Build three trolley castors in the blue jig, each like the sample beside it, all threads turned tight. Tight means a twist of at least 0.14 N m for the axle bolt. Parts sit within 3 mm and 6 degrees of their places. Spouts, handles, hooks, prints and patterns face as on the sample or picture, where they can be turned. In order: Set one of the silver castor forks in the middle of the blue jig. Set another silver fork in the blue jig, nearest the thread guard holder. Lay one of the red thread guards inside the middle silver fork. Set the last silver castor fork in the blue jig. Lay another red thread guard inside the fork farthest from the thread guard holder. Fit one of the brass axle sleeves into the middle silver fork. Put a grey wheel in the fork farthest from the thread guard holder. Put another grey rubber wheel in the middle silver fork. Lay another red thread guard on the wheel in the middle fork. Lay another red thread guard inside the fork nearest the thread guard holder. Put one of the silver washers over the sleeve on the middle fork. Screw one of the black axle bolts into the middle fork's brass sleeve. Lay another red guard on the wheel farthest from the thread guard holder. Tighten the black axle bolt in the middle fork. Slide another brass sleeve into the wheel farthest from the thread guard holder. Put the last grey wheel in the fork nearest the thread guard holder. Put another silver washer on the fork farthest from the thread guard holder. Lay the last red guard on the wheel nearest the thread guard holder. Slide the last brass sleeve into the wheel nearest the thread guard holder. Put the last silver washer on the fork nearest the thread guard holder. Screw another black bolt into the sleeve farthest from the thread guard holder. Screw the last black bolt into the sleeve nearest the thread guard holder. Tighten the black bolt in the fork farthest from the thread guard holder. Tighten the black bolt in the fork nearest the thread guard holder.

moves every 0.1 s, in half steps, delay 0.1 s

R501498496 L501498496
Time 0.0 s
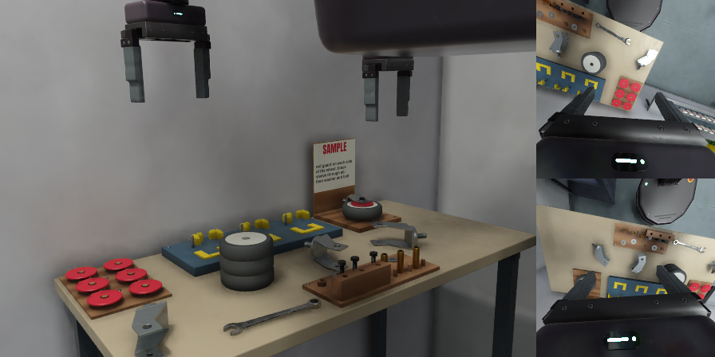C511 R552522478500600500435500424110e612415453 L462509435500600500435500424110e467401364

B501497500
B504490500
B509481500
B513471500
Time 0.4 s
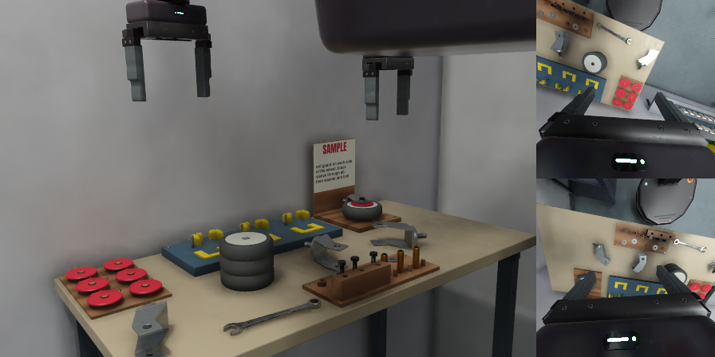C511 R553522479500600500435500424110e613415455 L463509437500600500435500424110e467401366

B517463500
B519457500
B521454500
B521452500
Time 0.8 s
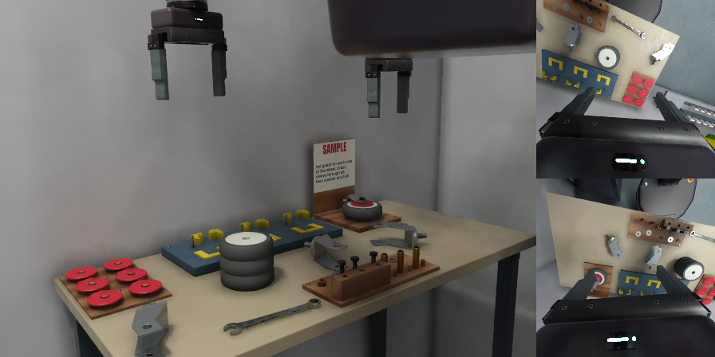C511 R557522496500600499435500424110e617415472 L467509453500600500435500424110e472401382

B521453500
B520455500
B519459500
B516465500
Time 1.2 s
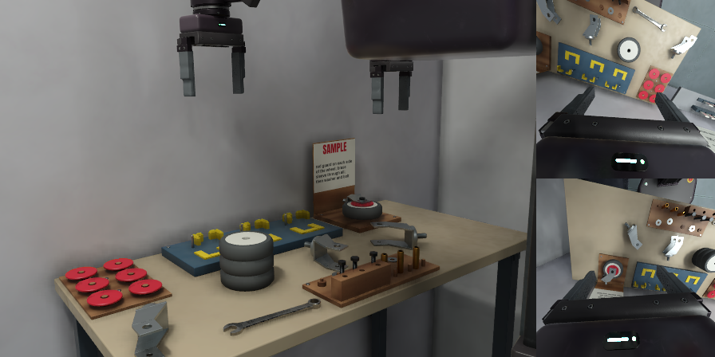C511 R565522520500600499435499424110e624415493 L475509478500600500435500424110e478401404

B512473500
B508481500
B504490500
hold
